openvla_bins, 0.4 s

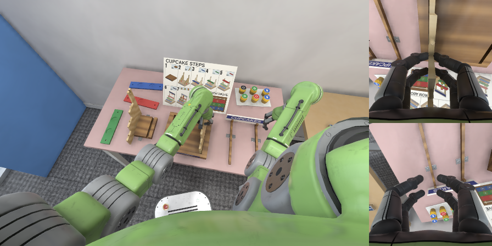R 426 18 780, 0 48 88, -92 -34 19, 26, tips 18 -21 146, 18 21 147, -18 21 147, -18 -21 147. L 105 -14 861, 16 35 92, -97 -12 21, 3, tips 18 10 144, 18 -9 143, -18 -9 143, -18 10 143. Base. Camera 895, 0 -48 -88

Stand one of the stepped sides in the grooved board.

128 128 128 128 128 128 53 128 128 128 128 128 128 128 128 128 128 128 128 138 131 131 136 110 138 0 128 128 128 128 128 128 128 128 128 128 128 128 128 128 128
